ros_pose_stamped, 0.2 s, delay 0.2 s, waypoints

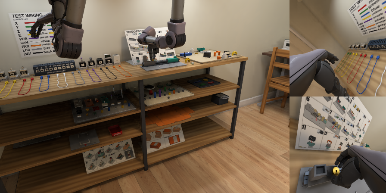R 456 -370 917, -1 0 -100, 61 -79 0, 32, tips 14 23 125, 23 70 125, 5 71 126, -12 42 60, -27 39 54. L 472 334 1141, 12 23 -97, -62 -74 -25, 96, tips 15 12 123, 26 -105 124, 5 -106 125, -16 -106 122, -40 -102 103. Base. Camera -724 543 1236, 75 -53 -39, -59 -81 -5
right_pose: {position: {x: 0.4563, y: -0.3700, z: 0.9169}, orientation: {x: 0.947, y: 0.323, z: -0.003, w: 0.000}}
right_gripper: {position: 0.0322}
right_thumb: {thumb_x: 0.0143, thumb_y: 0.0235, thumb_z: 0.1245}
right_index: {index_x: 0.0226, index_y: 0.0704, index_z: 0.1252}
right_middle: {middle_x: 0.0050, middle_y: 0.0710, middle_z: 0.1256}
right_ring: {ring_x: -0.0116, ring_y: 0.0419, ring_z: 0.0599}
right_little: {little_x: -0.0274, little_y: 0.0386, little_z: 0.0541}
left_pose: {position: {x: 0.4722, y: 0.3342, z: 1.1405}, orientation: {x: -0.933, y: 0.336, z: -0.017, w: 0.127}}
left_gripper: {position: 0.0960}
left_thumb: {thumb_x: 0.0150, thumb_y: 0.0120, thumb_z: 0.1231}
left_index: {index_x: 0.0259, index_y: -0.1054, index_z: 0.1244}
left_middle: {middle_x: 0.0050, middle_y: -0.1062, middle_z: 0.1253}
left_ring: {ring_x: -0.0161, ring_y: -0.1063, ring_z: 0.1217}
left_little: {little_x: -0.0397, little_y: -0.1020, little_z: 0.1032}
base: {forward: 0.0000, left: 0.0000, turn_left: 0.000}

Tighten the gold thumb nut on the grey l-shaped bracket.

right_pose: {position: {x: 0.4535, y: -0.3705, z: 0.9129}, orientation: {x: 0.746, y: 0.666, z: 0.001, w: -0.002}}
right_gripper: {position: 0.0330}
right_thumb: {thumb_x: 0.0144, thumb_y: 0.0228, thumb_z: 0.1245}
right_index: {index_x: 0.0222, index_y: 0.0702, index_z: 0.1251}
right_middle: {middle_x: 0.0050, middle_y: 0.0714, middle_z: 0.1256}
right_ring: {ring_x: -0.0115, ring_y: 0.0407, ring_z: 0.0653}
right_little: {little_x: -0.0273, little_y: 0.0376, little_z: 0.0586}
left_pose: {position: {x: 0.4723, y: 0.3340, z: 1.1413}, orientation: {x: -0.934, y: 0.333, z: -0.016, w: 0.126}}
base: {forward: -0.0001, left: -0.0005, turn_left: 0.000}
